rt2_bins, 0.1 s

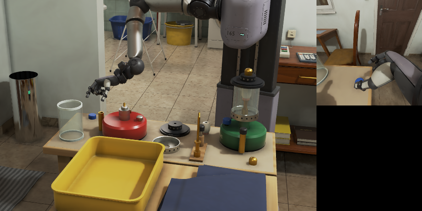R 412 -461 80, 76 -3 -65, -4 -100 0, 41, tips 13 2 105, 13 74 106, 5 36 62, -9 34 56. Base. Camera 1799 522 720, -83 -42 -37, -46 89 2

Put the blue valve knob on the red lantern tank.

0 128 128 121 128 128 128 162 128 129 128 128 126 128 128 128 128 128 128 128 128 128 128
